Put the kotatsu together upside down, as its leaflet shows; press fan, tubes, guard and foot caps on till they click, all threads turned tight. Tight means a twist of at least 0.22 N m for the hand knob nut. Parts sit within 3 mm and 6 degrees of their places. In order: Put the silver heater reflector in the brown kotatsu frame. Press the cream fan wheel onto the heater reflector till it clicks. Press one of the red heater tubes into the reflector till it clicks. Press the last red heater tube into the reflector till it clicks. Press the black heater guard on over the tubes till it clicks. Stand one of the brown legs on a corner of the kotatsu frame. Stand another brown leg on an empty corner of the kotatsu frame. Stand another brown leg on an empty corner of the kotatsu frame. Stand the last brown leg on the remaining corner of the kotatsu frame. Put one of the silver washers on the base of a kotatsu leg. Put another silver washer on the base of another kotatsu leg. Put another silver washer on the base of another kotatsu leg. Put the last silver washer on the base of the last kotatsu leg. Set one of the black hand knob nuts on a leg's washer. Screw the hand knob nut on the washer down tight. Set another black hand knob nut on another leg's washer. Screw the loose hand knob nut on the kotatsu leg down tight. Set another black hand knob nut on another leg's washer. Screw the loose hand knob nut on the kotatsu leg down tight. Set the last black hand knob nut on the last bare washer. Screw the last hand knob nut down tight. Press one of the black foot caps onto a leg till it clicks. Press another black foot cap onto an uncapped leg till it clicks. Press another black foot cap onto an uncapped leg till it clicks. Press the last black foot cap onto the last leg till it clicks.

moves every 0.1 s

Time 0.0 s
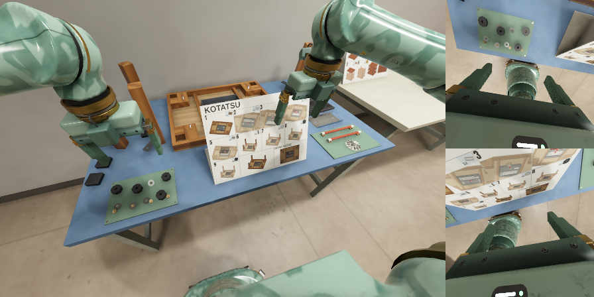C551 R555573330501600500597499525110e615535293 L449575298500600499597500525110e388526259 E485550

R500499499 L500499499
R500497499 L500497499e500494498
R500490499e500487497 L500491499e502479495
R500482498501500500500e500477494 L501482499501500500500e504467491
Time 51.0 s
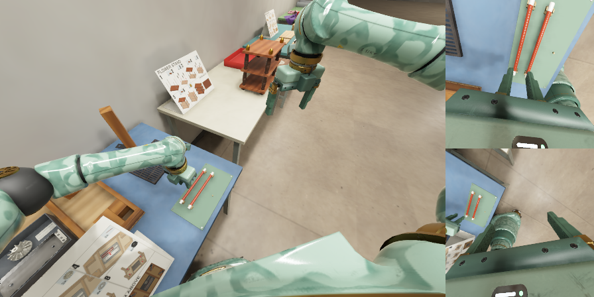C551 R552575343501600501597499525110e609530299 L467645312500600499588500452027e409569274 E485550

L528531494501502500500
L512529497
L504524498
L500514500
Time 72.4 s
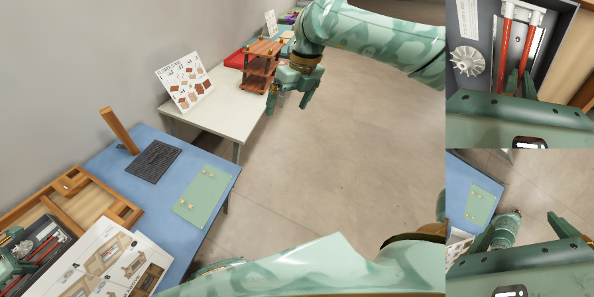C551 R552575343500600501597499525110e608530300 L341663249500600500587500451011e365556207 E485550

hold
L500511500
hold
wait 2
L500507500
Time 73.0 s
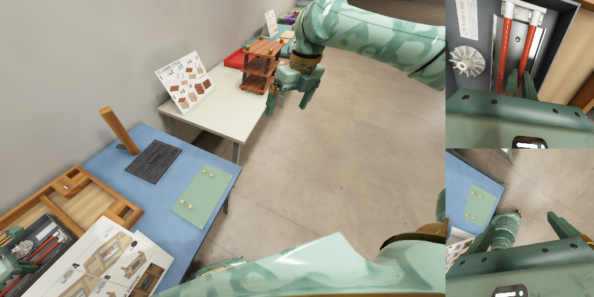C551 R552575343501600501597499525110e608530300 L341663249500600500587500451011e365556207 E485550

L500504500
L500500500
L500497500
hold
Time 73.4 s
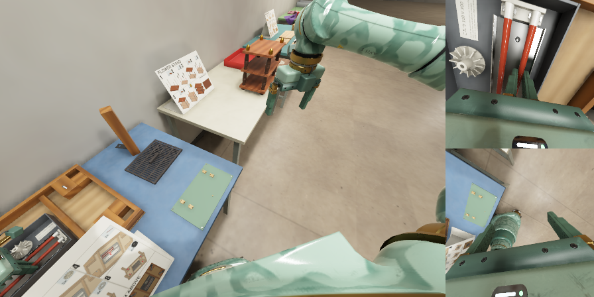C551 R552575343501600501597499525110e609530299 L342663248501600500587499451011e366555205 E485550

hold
hold
hold
L500497500500500500510
hold
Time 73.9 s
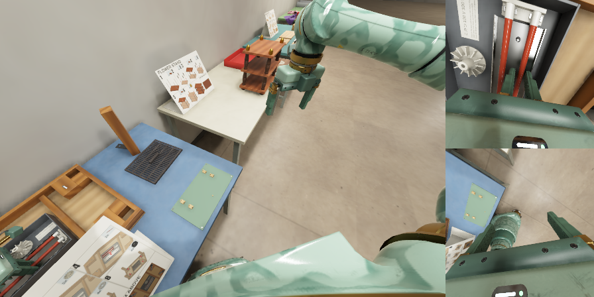C551 R552575343501600501597499525110e609530299 L342663249500600500587500451021e366555206 E485550

hold
hold
hold
hold
R500488499 L501488499
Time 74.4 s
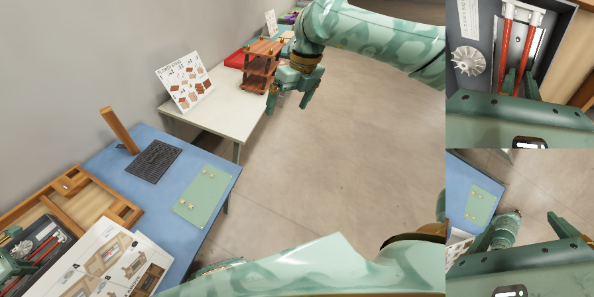C551 R552575343501600501597499525110e609530299 L342662248501600500587499451021e366555205 E485550

R500477499 L501474500
R500481499 L501461503501500500500
L504454508
L511455520501500501500
